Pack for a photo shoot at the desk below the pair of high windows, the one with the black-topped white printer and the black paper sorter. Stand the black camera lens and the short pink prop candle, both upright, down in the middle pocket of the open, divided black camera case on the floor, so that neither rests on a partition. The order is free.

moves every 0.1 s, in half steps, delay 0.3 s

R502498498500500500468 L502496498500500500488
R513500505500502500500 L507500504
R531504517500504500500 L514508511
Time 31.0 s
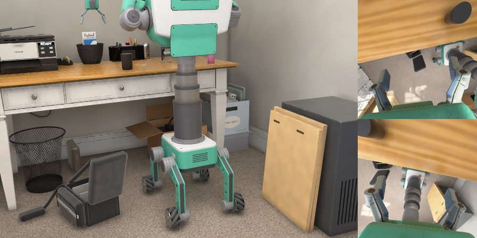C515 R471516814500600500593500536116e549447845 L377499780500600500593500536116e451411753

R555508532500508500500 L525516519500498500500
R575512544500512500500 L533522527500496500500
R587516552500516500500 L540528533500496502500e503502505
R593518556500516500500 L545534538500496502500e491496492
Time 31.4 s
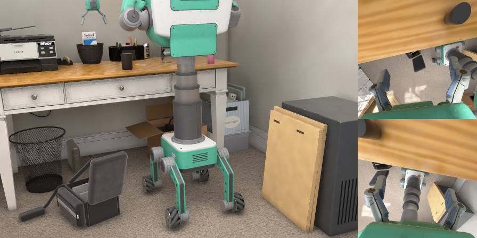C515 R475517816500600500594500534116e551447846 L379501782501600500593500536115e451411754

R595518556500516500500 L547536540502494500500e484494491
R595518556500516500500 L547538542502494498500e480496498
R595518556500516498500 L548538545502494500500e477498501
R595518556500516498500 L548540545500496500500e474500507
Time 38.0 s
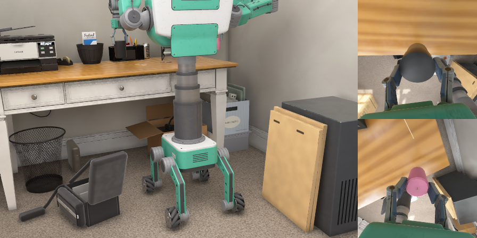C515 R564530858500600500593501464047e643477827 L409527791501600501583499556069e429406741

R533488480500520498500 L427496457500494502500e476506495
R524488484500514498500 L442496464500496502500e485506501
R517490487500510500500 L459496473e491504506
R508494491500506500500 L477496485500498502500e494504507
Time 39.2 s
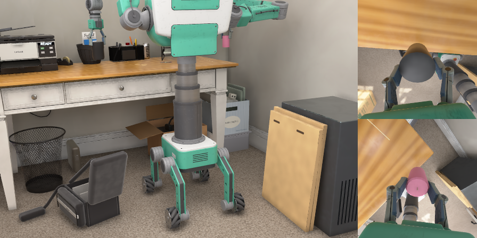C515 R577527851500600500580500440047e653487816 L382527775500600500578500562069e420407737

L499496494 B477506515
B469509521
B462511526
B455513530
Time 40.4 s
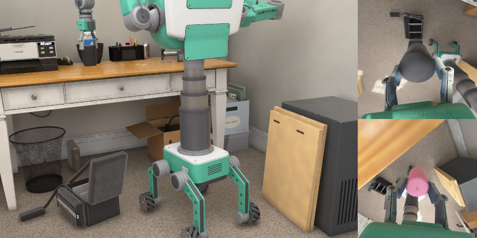C515 R560527816500600500591500459047e642487800 L386527699500600500563500578069e430407675

B430518548
B431517547
B433517545
B437516542
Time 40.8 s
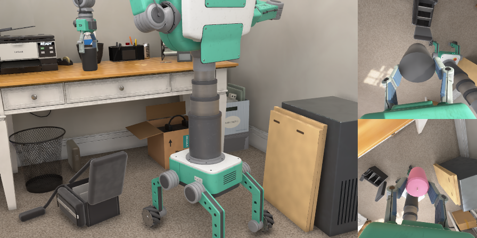C515 R553527792500600500596500472047e637487787 L398527651500600500551500586069e445407635

B442515539
L502494501 B447514536
B453513532
B459511528
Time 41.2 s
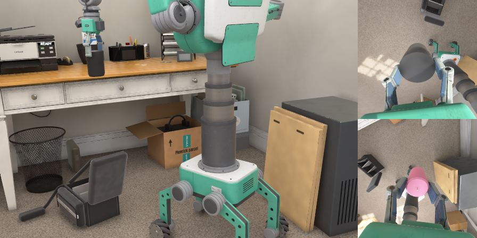C515 R551526772500600500599500483047e634487775 L412527614500600500541500591069e463407599

B466509523
B474508518
B482506513
B490503507
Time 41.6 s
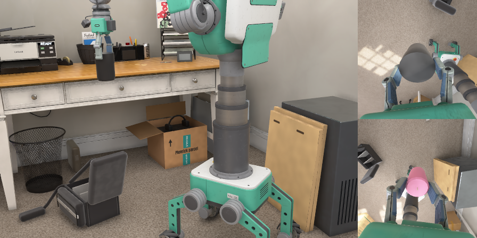C515 R550526753500600500600500494047e633487766 L429527582500600500532500595069e480407574

B497501504
B504500507
B509501516
B514502525
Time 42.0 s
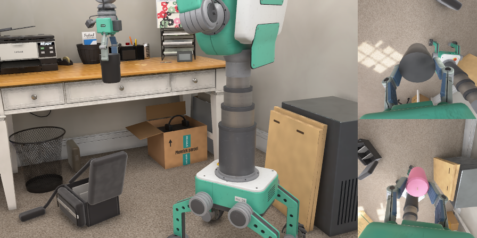C515 R550526748500600500600500497047e632487763 L434527573500600500528500596069e487407564

B518503535
B522504543
B526505551
B530506558
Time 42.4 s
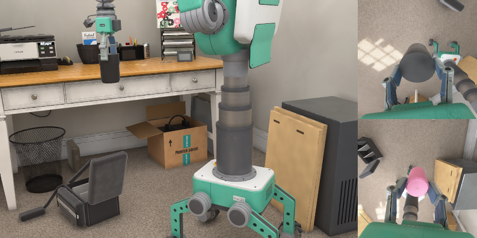C515 R540527750500600500600500502047e623487767 L434526569500600500523500597069e487407563

B533506565
B536507571
B539507576
B541508580
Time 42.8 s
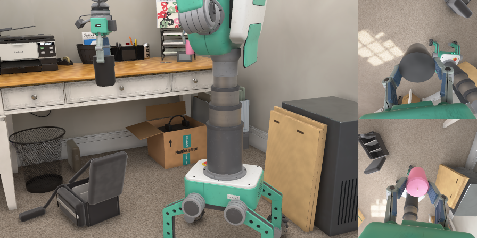C515 R509527749500600500598500518047e591486779 L432527554500600500508500600069e485407557

B541508583
B542509585
B543509585
B543509585
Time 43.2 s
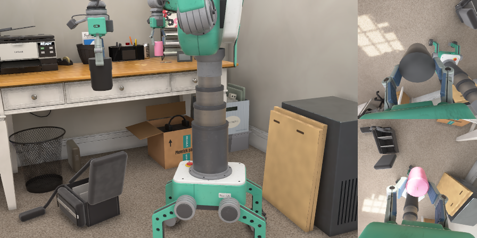C515 R471527743500600500593500536047e540486788 L433527536500600500489500599069e485407548

B542509583
B541509581
B539508577
B536507572
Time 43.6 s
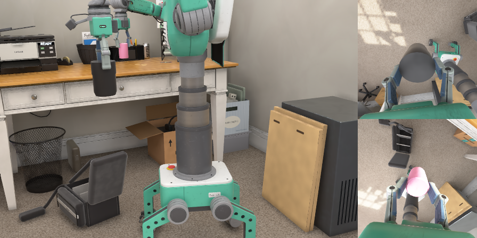C515 R420527720500600500579500561047e482486785 L441527512500600500462500592069e487407539

B534506567
B531506561
B527505554
B523504546
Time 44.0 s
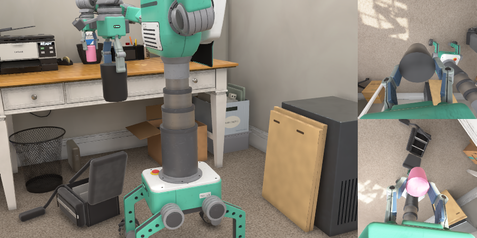C515 R389527697500600500566500575047e430486769 L450527496500600500444500583069e491407531

B519503538
B515503529
B510502519
B505501510
